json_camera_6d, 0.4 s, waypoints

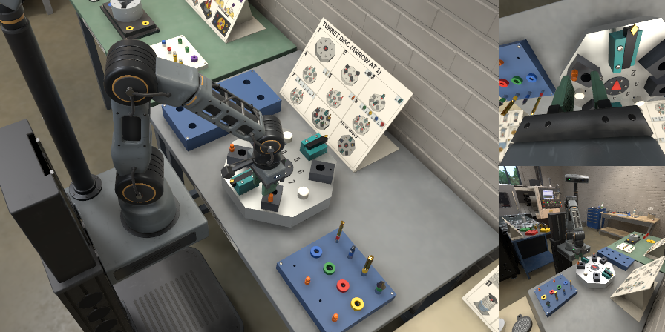R 40 47 1218, -2 62 78, -52 -68 52, 30. Base. Camera 1153, 2 -62 -78
{"arm": {"position": [0.040, 0.047, 1.218], "rotation": [-0.855, 0.397, -0.332, -0.518, -0.677, 0.524], "gripper": 0.030}, "base": [0.000, 0.000, 0.000]}

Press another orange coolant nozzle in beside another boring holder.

{"arm": {"position": [0.109, 0.164, 1.157], "rotation": [-0.855, 0.397, -0.333, -0.518, -0.671, 0.531], "gripper": 0.030}, "base": [0.000, 0.000, 0.000]}
